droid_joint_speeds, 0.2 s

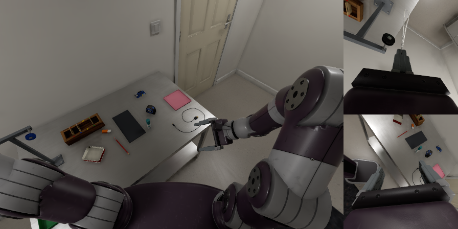R joints 20 4 23 133 68 51 -9, 331 -116 343, 20 69 -69, 89 17 43, 94. L joints 78 42 7 66 10 43 -23, 210 767 362, 19 35 -92, -88 48 0, 1. Torso joints 831. Base. Camera 16 3 900, 61 1 -79, 1 -100 0

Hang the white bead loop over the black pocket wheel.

[0.00, 0.00, 0.00, 0.00, 0.00, 0.00, 0.00, 0.00, -0.02, 0.05, -0.02, -0.06, -0.02, 0.03, 0.03, 0.99, 0.000, 0.000, 0.000, 0.00]
